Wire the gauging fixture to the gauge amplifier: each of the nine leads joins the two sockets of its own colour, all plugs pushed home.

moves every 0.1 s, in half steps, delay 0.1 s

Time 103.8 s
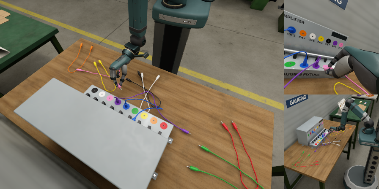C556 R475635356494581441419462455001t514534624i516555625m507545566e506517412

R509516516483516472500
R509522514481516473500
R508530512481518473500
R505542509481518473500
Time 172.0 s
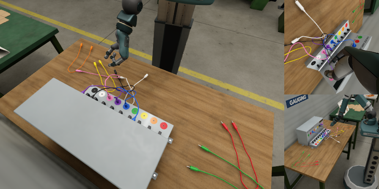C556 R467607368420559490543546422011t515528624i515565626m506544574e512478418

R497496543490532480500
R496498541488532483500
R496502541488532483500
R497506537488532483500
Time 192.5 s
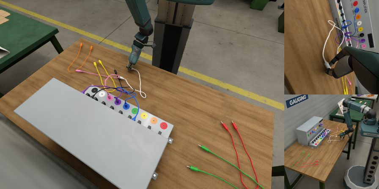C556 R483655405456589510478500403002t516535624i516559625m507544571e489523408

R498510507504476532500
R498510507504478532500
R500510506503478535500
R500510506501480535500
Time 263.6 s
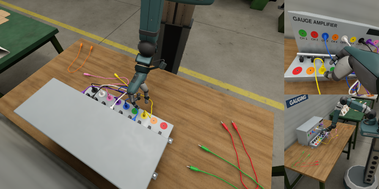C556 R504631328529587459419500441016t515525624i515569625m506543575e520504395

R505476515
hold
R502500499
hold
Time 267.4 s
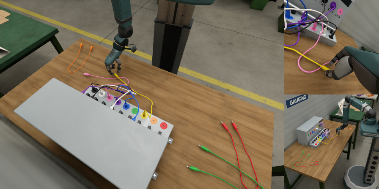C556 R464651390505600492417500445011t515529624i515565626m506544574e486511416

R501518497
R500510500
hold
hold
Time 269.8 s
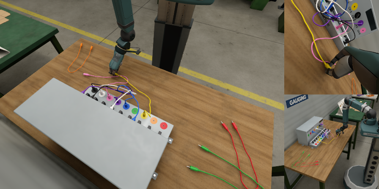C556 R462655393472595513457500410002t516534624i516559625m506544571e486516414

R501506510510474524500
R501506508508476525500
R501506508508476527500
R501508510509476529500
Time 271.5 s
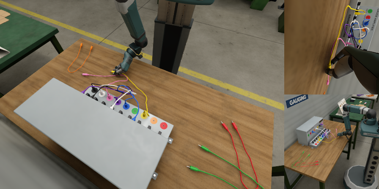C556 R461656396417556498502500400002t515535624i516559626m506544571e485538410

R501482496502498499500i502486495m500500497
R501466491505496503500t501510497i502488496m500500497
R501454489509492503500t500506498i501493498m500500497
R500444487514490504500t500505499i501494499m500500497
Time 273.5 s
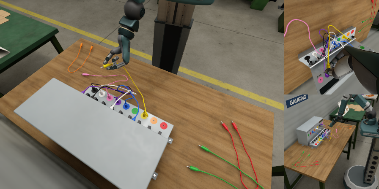C556 R467607357415542469552563442002t516534624i516558625m506545564e513481414

R517500413519470509500t501513495i502487495
R515504415518470509500t501513496
R511508421518470509500
R504520432518474509500
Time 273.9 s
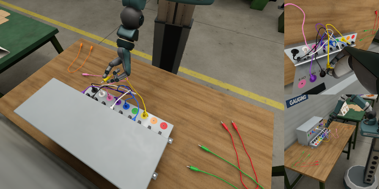C556 R470607341419542458557572461002t516535624i516558625m506546563e516485409

R498530442518476509500
R492536454513480508500
R489538464510486505500
R488534475508492504500t501511497i502490497
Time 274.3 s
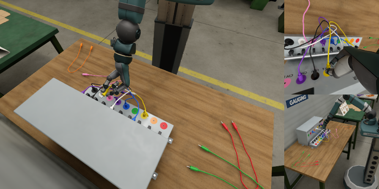C556 R469613327425542449558580481002t516535624i516557625m506546563e515493403

R493526483505494503500t500507498i501494498
R496514493t500506498i501495498m500499501
R499504498
Ri501493498m500499502
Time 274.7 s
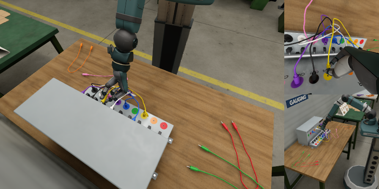C556 R468618324426543448557581486002t515535624i516558625m506545563e514499400

hold
hold
R494502489496502499500
R490504482492504501500
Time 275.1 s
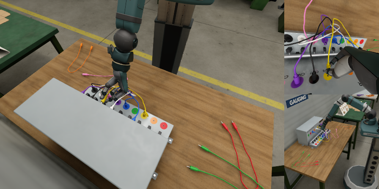C556 R468618324426543448557581485002t515535624i516558626m506544565e514499400

R490506482494504500500
R492502488
R495498491
R495498491
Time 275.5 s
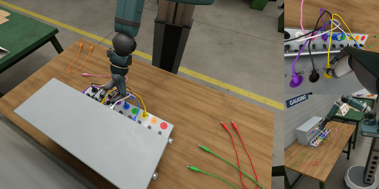C556 R466619321425541448557580481002t515535624i516558626m506544565e513502399

Ri501492498
Rt500507498i501491497
Rt500509498i501490497m500500499
Rt500510497i502489496
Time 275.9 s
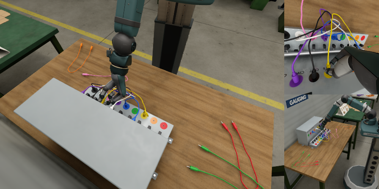C556 R466619321425541448557580482001t516535624i516558626m506544565e513502398

R496500495t500512497i502487496m500501498
R498500501
R502500506
R499498504t500512496
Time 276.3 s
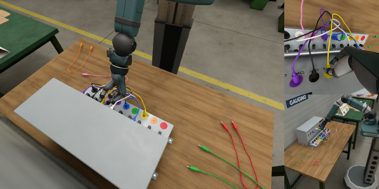C556 R466619321425541448557580481002t516535624i516557626m506545563e513502399

R497496503t501511496i502488496
R495496497t500507498i501492498
R496498493t500506498i501493498m500499501
R495500491m500499502
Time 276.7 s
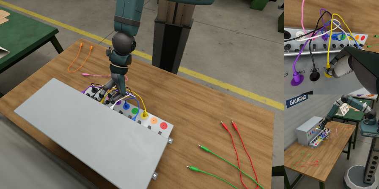C556 R465618321425541448557580481002t515534624i516558626m506545563e513502399

R496500493m500499503
Rt500508498i501492497m500500502
R496500495t500509498i501491497m500501500
Rt501511497i502489496m500501499
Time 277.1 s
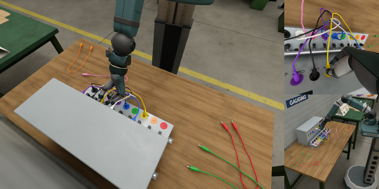C556 R465618320425541448557580481002t516534624i516557626m506544565e513502399

Rt501512497i502488496m500501498
Rt501514496i503486495
R494500494t501516495i503484494
R493500492
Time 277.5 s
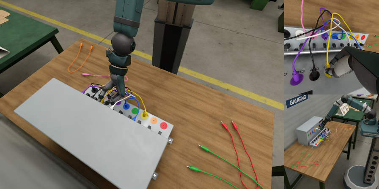C556 R465618320425541448557580481002t516535625i517557626m506545563e513502399

hold
hold
hold
R499498496498494507500t500518493i502481492
R501498497495488512500t500519493
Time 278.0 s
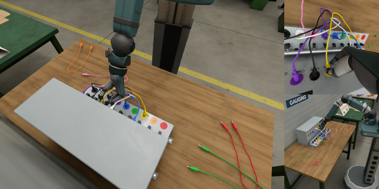C556 R465618320425541448557580481001t517535625i517557626m506545563e513503398

R500498494497490509500
R497496490
R493494485
R491494484
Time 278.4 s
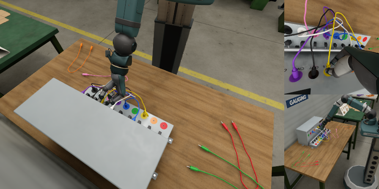C556 R465618320426536443553583483001t517535624i516557626m506545563e513503398

R491498486
R493496490
hold
hold
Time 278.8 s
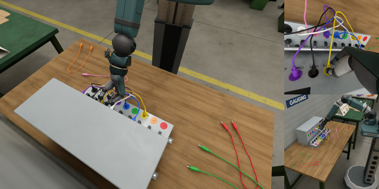C556 R465618319426537443554583484001t517535624i516557626m506545563e513503398

hold
R496498493t502527488i506472487
R497498497t502531486i506469484
R498500501495500504500t501523490i505476489m500500502
R501500502493500504500t499509497i501491496m500497505
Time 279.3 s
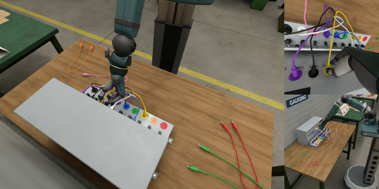C556 R465618319426536443553583483000t517536624i516557626m506545563e513503398

R502502506491500505500t499498500i500502500m500499507
R502502508491500505500t499497500i500503500
R503504510491500505500i500503500m500500504
R506504511491500505500t499498500m500500505
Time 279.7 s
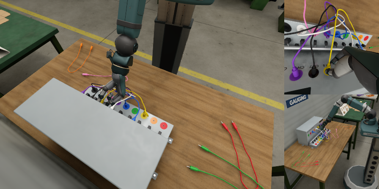C556 R465618320425530441551583478004t515533624i516560626m506544570e513503398

R505504509493500504500t499500500m500500505
R502504508493500504500i500499500
R502502506t500501500i500499500m500500501
hold
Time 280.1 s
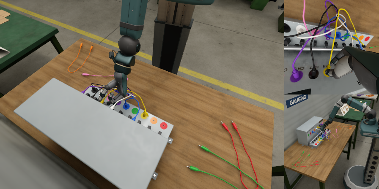C556 R466618321424525440549584474005t515532624i516561626m506544575e513503398

hold
Rt501505500i501495500
Ri500495500
Rt501500500i500494500
Rt502514496i502486495m500500498
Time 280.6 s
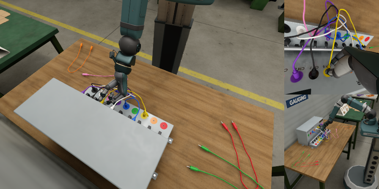C556 R466618322424524439548584474002t515534625i516559626m507543575e513503398

Rt503527490i505474489m500500497
Rt505537483i507466481m500500497
Ri507467482m500500497
R497498497m500500497
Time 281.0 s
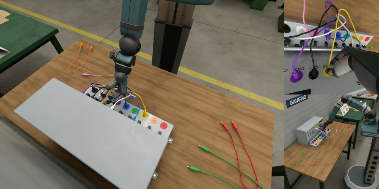C556 R466618322424524439548584474000t515535625i516556626m507543572e513503398

R496496493m500500497
R491494486m500500497
R489492478
R486490477m500500497
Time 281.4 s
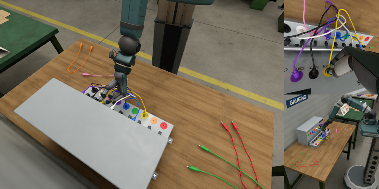C556 R466618321424525440548584474000t515536625i516557626m507544569e513503398

R486490475
R483490474m500500497
R481492473
R480496475
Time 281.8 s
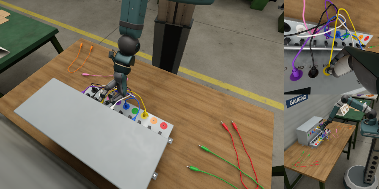C556 R466617320425526440549584475000t516536624i516557626m507544566e513503398

R481496479m500501498
hold
hold
R486498481
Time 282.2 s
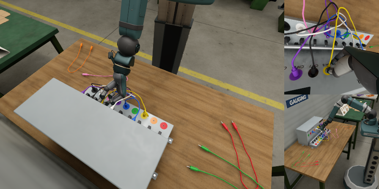C556 R465618320425526440549584475000t516537624i516557626m507545563e513504398

R489498485
R486496481
R483494478
R483496478
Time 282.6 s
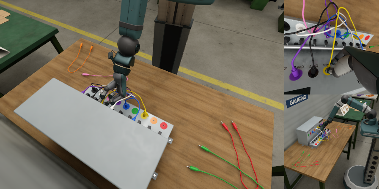C556 R465618320424526440549584474000t516537624i516557626m507545563e513504398

R483500478
hold
R485500478
hold
R485500478
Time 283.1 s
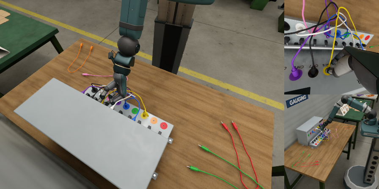C556 R465618320424525440549584474000t516536624i516557626m507545563e513504398

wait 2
R488500481
R491500484
R488498481
R485496478
R485498478
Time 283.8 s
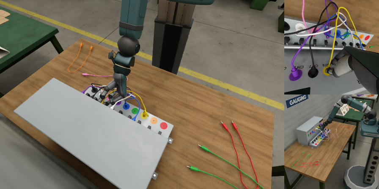C556 R466618320424525440549583474000t516536624i516557626m507545563e513504398

R485502478
R486502477
R486502477
hold
R486502477
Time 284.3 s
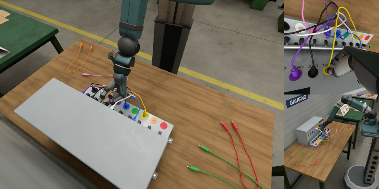C556 R466618320424525439549583474000t516536624i516557626m507545563e513504398

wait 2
R492500488t503531486i506470484m500500501
R497500499t501516493i503484492m500498503
R499500498499498503500t500499499i500501498m500500506
R499498498t500493500i499507500m500499506
R506496505t500492500i499508500m500500505
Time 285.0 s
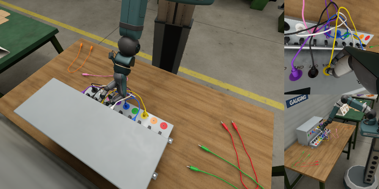C556 R466618320425524439548584474001t515535624i516558625m507544566e513504398

R514496512t500491500i499509500m499500504
R524492524t500493500i500507500m499500504
R529486533500498500500t500496500i500504500m499500505
R533478546m500500503
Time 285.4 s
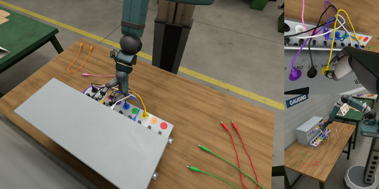C556 R468617322425524438548584474015t515526624i515568625m506544572e514501399

R532472555m500500501
R527472552
R520478542500500500500
R511488522
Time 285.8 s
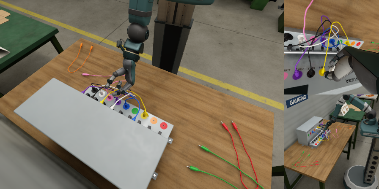C556 R475611332426524438548584474017t515524624i515569625m506543575e517492402

hold
hold
R498500501
hold
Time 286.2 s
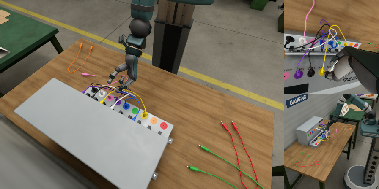C556 R476610335426524438549584474017t515524624i515569625m506543575e517490404

hold
R492500507499504496500t500504500i500496500
R484500516496510495500
R474500525494518489500t500500501i500501500
R468498531493524485500t501508498i501493498m500500498
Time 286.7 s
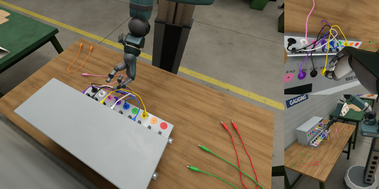C556 R474610337423525441549582471013t515527624i516566625m506543575e517490404

R459498536491528484500t500500499i499500500m500500499
R456498539489528485500t501510497i501491498m500500498
R453498542489530485500t501516495i502484495m500500497
R453498542490530482500t502522492i504478491
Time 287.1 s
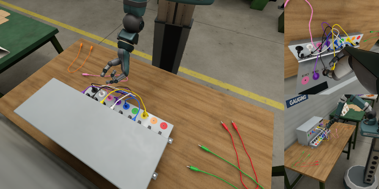C556 R466610345416531455551574456005t516533622i516562624m506543573e513489407

R453498542488532483500t499492502i499507502m500500502
R452498540488532483500m500500502
R452496540489532485500t499487504i497512504m500500502
R453496542489532485500m500500501
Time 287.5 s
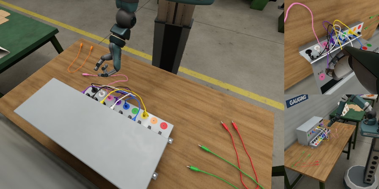C556 R456610354412538472547563439006t515532623i516562624m506543573e508487411

R453498542487532485500
R453498542487532485500
R451498543487532485500
R451496543487532485500
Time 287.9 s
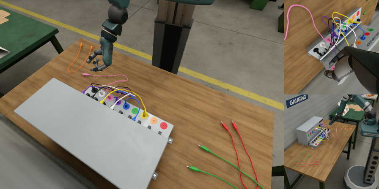C556 R446610363412546488538552424011t515528624i516565625m506543574e503486415

R451498543485532486500
R450500541486532488500
R454506540486532488500
R458514539485530486500
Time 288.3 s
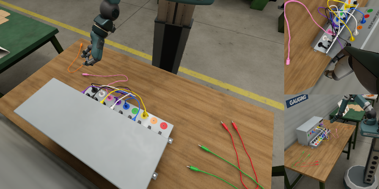C556 R437610372416554502524540412011t515528624i516565625m506543574e499486420

R461526535485530486500
R463534530484528488500
R467544527484528488500
R468548525484526488500
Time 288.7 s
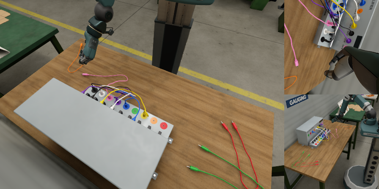C556 R429616379423563512508528404011t515528624i516565625m506543574e493490422

R470550526484526488500
R470550526484526488500
R470550526484526488500
R470550526484526488500
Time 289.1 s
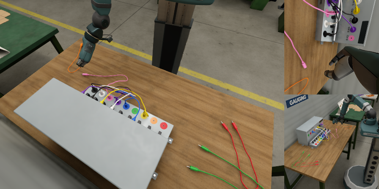C556 R423627385432571519491517402011t515528624i516565625m506543574e486499423

R474552523482526489500
R477552520482526489500
R484552516482522491500
R488550510485518492500
